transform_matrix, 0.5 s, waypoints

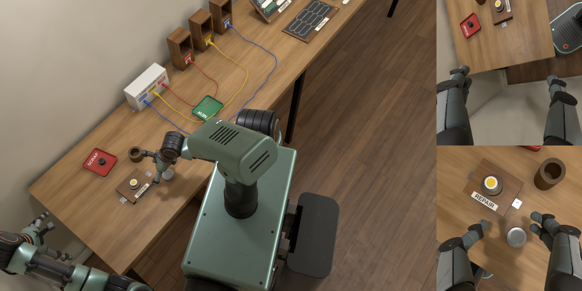R 461 -269 81, 42 6 -90, 21 -98 3, 72, tips 0 -45 146, 12 44 147, -12 44 147. L 615 99 253, 3 -43 -90, -77 57 -30, 126, tips 0 75 145, 12 -74 147, -12 -74 147. Base. Camera -24 295 1368, 19 -49 -85, -96 -28 -5
right matrix: 0.882 0.205 0.424 0.461 0.198 -0.978 0.061 -0.269 0.427 0.030 -0.904 0.081; gripper: 0.072; thumb: 0.000 -0.045 0.146; index: 0.012 0.044 0.147; middle: -0.012 0.044 0.147
left matrix: -0.643 -0.765 0.029 0.615 -0.698 0.571 -0.433 0.099 0.315 -0.299 -0.901 0.253; gripper: 0.126; thumb: 0.000 0.075 0.145; index: 0.012 -0.074 0.147; middle: -0.012 -0.074 0.147
base: 0.000 0.000 0.000

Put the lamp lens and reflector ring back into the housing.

right matrix: 0.783 0.144 0.605 0.425 0.114 -0.990 0.088 -0.291 0.611 0.000 -0.792 0.065; gripper: 0.073; thumb: 0.000 -0.046 0.146; middle: -0.012 0.045 0.147
left matrix: -0.643 -0.765 0.029 0.615 -0.699 0.570 -0.432 0.098 0.314 -0.298 -0.902 0.252
